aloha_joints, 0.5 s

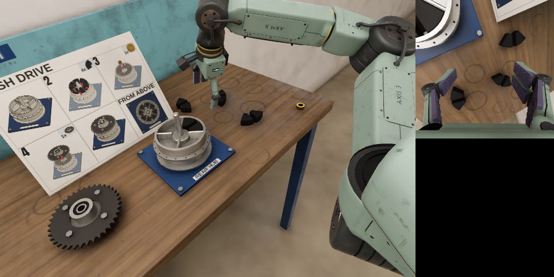R joints 57 109 -71 106 -80 92 -28, 738 2 113, 30 1 -96, 94 -15 29, 99. Torso joints 593. Base. Camera 184 275 492, 67 -31 -67, -50 -86 -10
[0.995, 1.894, -1.233, 1.850, -1.399, 1.604, -0.492, 0.82, 0.593, 0.000, 0.000, 0.000]

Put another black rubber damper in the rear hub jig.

[0.906, 1.874, -1.374, 1.492, -1.368, 1.689, -0.470, 0.82, 0.593, 0.000, 0.000, 0.000]
